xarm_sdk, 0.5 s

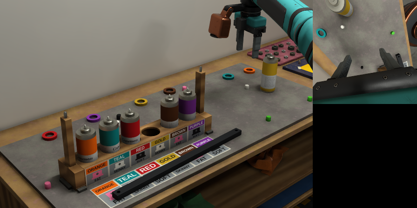R 589 -494 204, 0 1 -100, -86 51 0, 75. Base. Camera 29 897 738, 49 -75 -44, -84 -55 -1
arm.set_servo_cartesian([588.7, -494.3, 203.9, 179.8, 0.5, -120.7])
arm.set_gripper_position(583)
base.move(0.0, 0.0, 0.0)

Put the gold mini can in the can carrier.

arm.set_servo_cartesian([560.0, -623.7, 185.5, 179.9, 0.2, -126.8])
arm.set_gripper_position(606)
